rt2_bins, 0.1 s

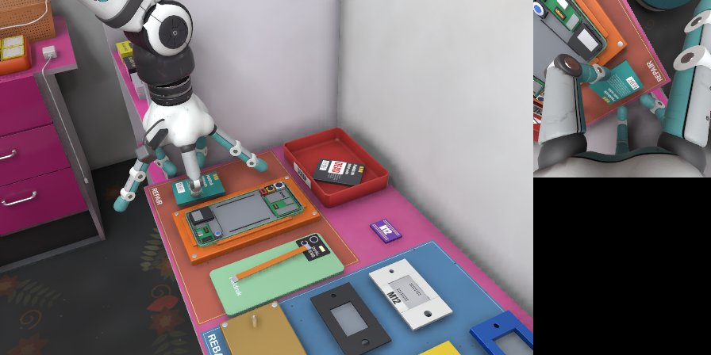R 497 229 32, 0 2 -100, -7 100 2, 61, tips 0 -39 140, 111 -36 131, 22 31 141, -22 31 141, -111 -36 131. Base. Camera 476 -384 491, 18 76 -62, 96 -29 -7

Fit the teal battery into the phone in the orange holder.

0 128 128 125 128 128 127 156 128 128 128 128 128 128 128 128 128 128 128 128 128 128 128 128 128 128
